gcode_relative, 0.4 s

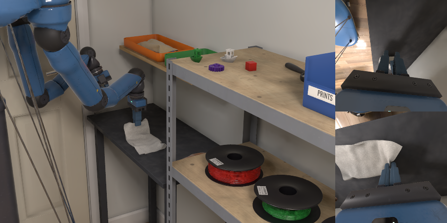R 525 83 65, 0 1 -100, 1 100 1, 5. L 465 254 145, 29 -34 -90, 95 0 30, 17. Base. Camera -366 -1725 899, 47 81 -36, 86 -50 0

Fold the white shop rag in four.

T1 G91 G1 X-2.5 Y-36.3 Z16.8 A8.5 B-0.1 C-0.9 S4.7
